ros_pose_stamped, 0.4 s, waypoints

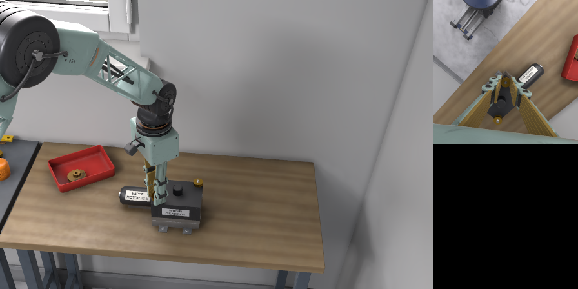R 775 -422 125, 0 0 -100, 81 59 0, 26. Camera -290 -601 1237, 76 1 -65, 6 -100 5
pose: {position: {x: 0.7754, y: -0.4220, z: 0.1249}, orientation: {x: -0.454, y: -0.891, z: 0.001, w: 0.002}}
gripper: {position: 0.0257}

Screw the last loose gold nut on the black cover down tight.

pose: {position: {x: 0.7754, y: -0.4221, z: 0.1251}, orientation: {x: -0.717, y: -0.697, z: 0.000, w: 0.002}}
gripper: {position: 0.0001}
